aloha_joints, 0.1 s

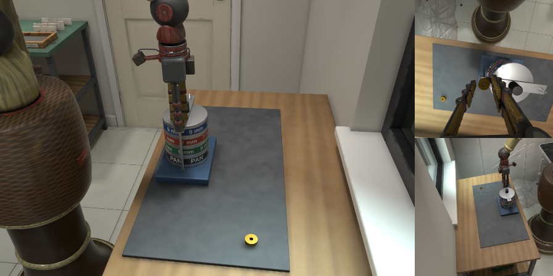R joints 3 8 27 109 0 35 -13, 506 -25 215, 0 0 -100, -18 98 0, 40. Torso joints 295. Base. Camera 696 -813 709, -12 81 -57, 99 13 -3
[0.055, 0.146, 0.471, 1.901, -0.001, 0.617, -0.235, 0.30, 0.295, 0.000, 0.000, 0.000]

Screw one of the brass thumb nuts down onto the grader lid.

[0.055, 0.146, 0.473, 1.898, 0.000, 0.619, -0.783, 0.30, 0.295, 0.000, 0.000, 0.000]
